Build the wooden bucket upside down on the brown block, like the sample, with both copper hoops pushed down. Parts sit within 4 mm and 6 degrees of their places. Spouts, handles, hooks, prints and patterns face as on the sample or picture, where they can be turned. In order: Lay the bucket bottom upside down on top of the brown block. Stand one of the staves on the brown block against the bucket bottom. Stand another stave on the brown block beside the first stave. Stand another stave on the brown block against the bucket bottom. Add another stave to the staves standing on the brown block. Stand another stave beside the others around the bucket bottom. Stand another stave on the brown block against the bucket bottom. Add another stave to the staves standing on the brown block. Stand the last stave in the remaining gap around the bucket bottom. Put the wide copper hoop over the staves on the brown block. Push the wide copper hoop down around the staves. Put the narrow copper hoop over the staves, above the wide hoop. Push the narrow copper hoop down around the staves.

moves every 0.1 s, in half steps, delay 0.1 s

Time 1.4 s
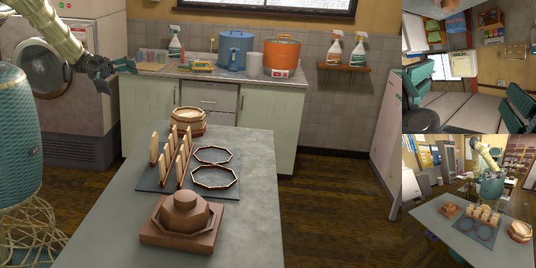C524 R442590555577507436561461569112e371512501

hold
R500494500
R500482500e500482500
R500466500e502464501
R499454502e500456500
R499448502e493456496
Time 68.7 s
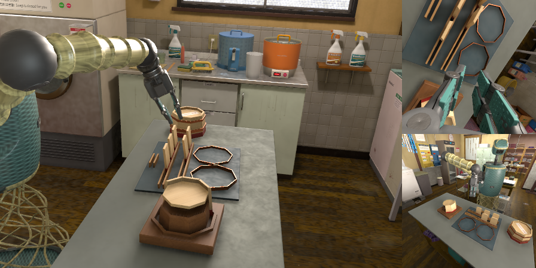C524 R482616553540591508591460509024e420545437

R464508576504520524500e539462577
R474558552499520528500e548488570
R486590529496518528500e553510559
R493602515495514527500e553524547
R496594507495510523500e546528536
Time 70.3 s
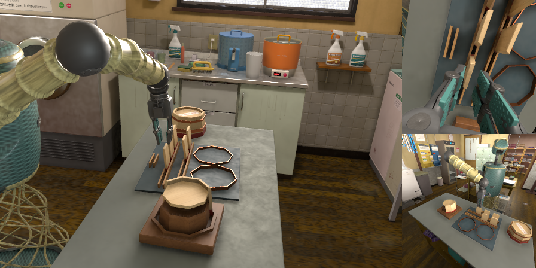C524 R475649566512599499599488488024e440547460

R500522500
R500510500
hold
hold
R502500501500502500476
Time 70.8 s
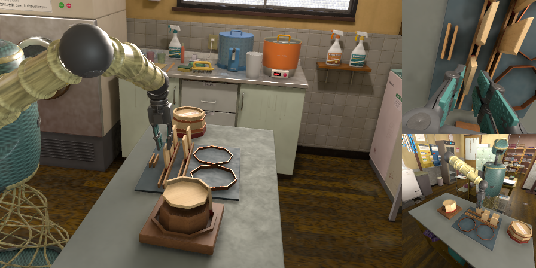C524 R475653566512599498599488488024e441548460

hold
R499500502
hold
R497498501
R497492501e499504494
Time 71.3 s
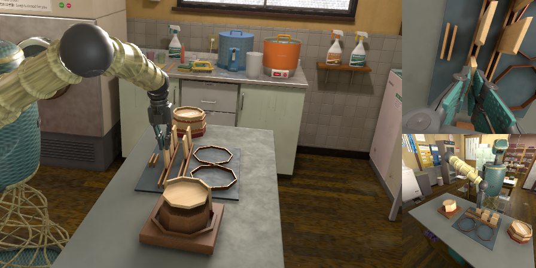C524 R476653566512599498598488488008e441548461

R497480501500500500500e495500492
R499460497e488490490
R504444490501500498500e477482481
R513442464503500492500e463490451
R529448435503500483500e450502421
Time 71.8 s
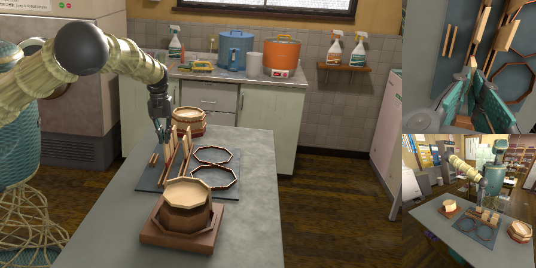C524 R476645565513599499598487488008e438546457

R539458416505502477500e443514410
R542466411504504474500e440520408
R541468412503504473500e441526413
R542468411500502474500e443530422
R542468411498502480500e447532431
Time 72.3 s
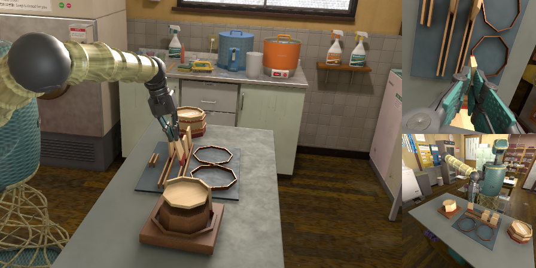C524 R487633541535594503593466485008e419552429

R542470411496504488500e455534441
R543470409494504494500e460532451
R542468411494504499500e464528459
R542468411494504499500e468528464
R542470411494504499500e471526468
